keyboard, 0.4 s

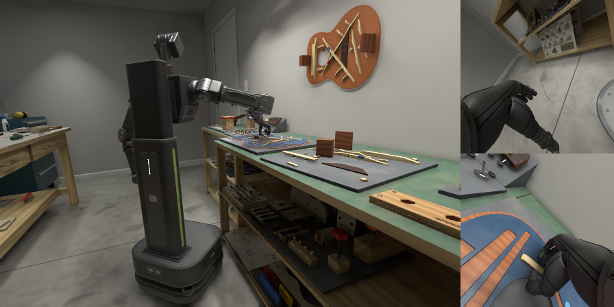R 225 232 1554, 0 100 0, 93 0 36, 14, tips 14 21 91, 14 59 92, 6 36 63, -8 34 55, -18 33 50. L -558 599 1472, -2 100 7, -20 7 -98, 81, tips 13 10 103, 18 -89 104, 3 -90 105, -11 -90 102, -24 -88 86. Base. Camera 1035, -1 22 98, 100 5 0

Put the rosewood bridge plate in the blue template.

R> r47 w1 z18 thumb -1 -6 0 index 0 4 0
